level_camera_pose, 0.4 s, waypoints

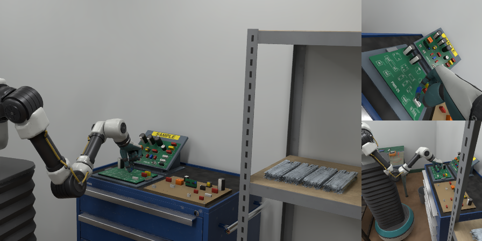R -198 544 1861, 17 99 -1, 29 -4 96, 6, tips 15 31 125, 16 60 126, 6 44 65, -10 41 58, -22 41 53. Base. Camera 590, 0 18 98, 100 -3 0
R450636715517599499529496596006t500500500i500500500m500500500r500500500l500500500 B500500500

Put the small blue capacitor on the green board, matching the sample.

R443638719517598494553497585000t501507498i501493498r501500501l501500500 B500500501
